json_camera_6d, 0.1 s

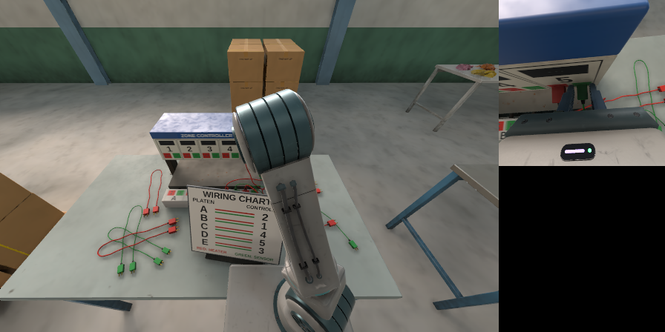R 25 -47 805, -1 15 99, 100 0 1, 29. Base. Camera 766, 0 -71 -70
{"arm": {"position": [0.025, -0.047, 0.805], "rotation": [-0.002, -0.988, 0.152, 1.000, -0.001, 0.008], "gripper": 0.029}, "base": [0.000, 0.000, 0.000]}

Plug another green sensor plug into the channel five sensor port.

{"arm": {"position": [0.026, -0.050, 0.799], "rotation": [-0.002, -0.989, 0.150, 1.000, -0.001, 0.007], "gripper": 0.034}, "base": [0.000, 0.000, -0.001]}
